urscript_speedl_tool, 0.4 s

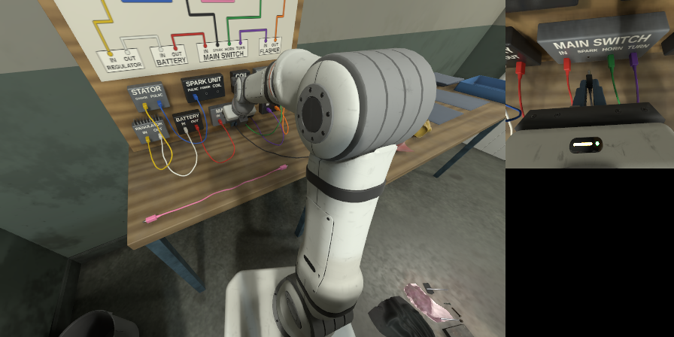R -78 356 633, -29 77 56, 88 0 47, 11. Base. Camera 1255, 0 70 71, 100 0 0

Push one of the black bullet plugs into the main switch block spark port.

speedl(in_tool([0.014, -0.001, 0.019, 0.00, -0.02, 0.02]), a=5)
rq_move(255)
set_base([0.000, 0.000, 0.000])
